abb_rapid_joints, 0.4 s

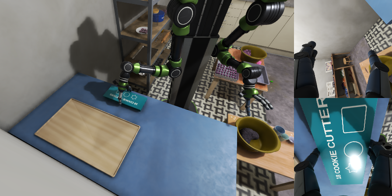R joints 78 -10 119 32 -83 130, 210 -554 833, 1 0 -100, -90 43 -1, 115, tips 0 -66 146, 12 66 147, -12 66 147. L joints 9 -35 140 0 -73 -1, 421 275 940, 94 14 -32, -31 -5 -95, 126, tips 0 75 145, 12 -74 147, -12 -74 147. Torso joints 614. Base. Camera 869 -416 1612, -64 3 -77, 2 100 1
T_ROB_R: MoveAbsJ [78.1,-9.8,118.6,31.6,-82.8,130.5], vmax, fine, tool0;
T_ROB_R: g_MoveTo 115.4;
T_ROB_R: Set_thumb [0.0,-66.2,145.8];
T_ROB_R: Set_index [11.5,66.4,146.8];
T_ROB_R: Set_middle [-11.5,66.4,146.7];
T_ROB_L: MoveAbsJ [9.3,-35.1,140.0,0.4,-73.3,-0.7], vmax, fine, tool0;
T_ROB_L: g_MoveTo 126.1;
T_ROB_L: Set_thumb [0.0,75.2,145.4];
T_ROB_L: Set_index [11.5,-74.1,146.5];
T_ROB_L: Set_middle [-11.5,-74.1,146.5];
Set_torso [613.7];
Set_base [0.0,0.0,0.0];

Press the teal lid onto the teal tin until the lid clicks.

T_ROB_R: MoveAbsJ [78.3,-9.7,120.0,31.7,-84.2,131.2], vmax, fine, tool0;
T_ROB_R: g_MoveTo 100.2;
T_ROB_R: Set_thumb [0.0,-38.3,149.4];
T_ROB_R: Set_index [11.5,44.5,150.7];
T_ROB_R: Set_middle [-11.5,44.4,150.5];
T_ROB_L: MoveAbsJ [9.4,-35.1,140.1,0.5,-73.4,-0.9], vmax, fine, tool0;
Set_base [-0.1,-0.1,0.0];
